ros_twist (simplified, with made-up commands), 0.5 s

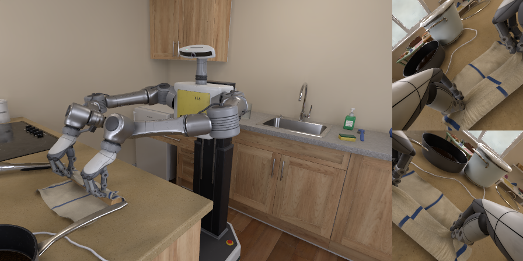R 733 -129 969, -17 -1 -99, 98 8 -17, 0, tips 18 45 134, 26 55 136, 6 54 135, -12 51 132. L 725 78 968, -17 1 -99, -98 10 17, 0, tips 17 -41 136, 26 -55 136, 6 -55 137, -11 -52 132. Base. Camera 1099 744 1400, -77 -57 -28, -60 80 4

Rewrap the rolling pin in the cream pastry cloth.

right_twist: {linear: {x: 0.012, y: -0.001, z: -0.008}, angular: {x: -0.01, y: 0.03, z: 0.00}}
right_gripper: {position: 0.000}
right_thumb: {thumb_x: 0.000, thumb_y: 0.000, thumb_z: 0.000}
right_index: {index_x: 0.000, index_y: 0.000, index_z: 0.000}
right_middle: {middle_x: 0.000, middle_y: 0.000, middle_z: 0.000}
right_ring: {ring_x: 0.000, ring_y: 0.000, ring_z: 0.000}
left_twist: {linear: {x: 0.012, y: 0.000, z: -0.007}, angular: {x: 0.01, y: 0.02, z: 0.00}}
left_gripper: {position: 0.000}
left_thumb: {thumb_x: 0.000, thumb_y: 0.000, thumb_z: 0.000}
left_index: {index_x: 0.000, index_y: 0.000, index_z: 0.000}
left_middle: {middle_x: 0.000, middle_y: 0.000, middle_z: 0.000}
left_ring: {ring_x: 0.000, ring_y: 0.000, ring_z: 0.000}
cmd_vel: {linear: {x: 0.000, y: 0.000}, angular: {z: 0.000}}
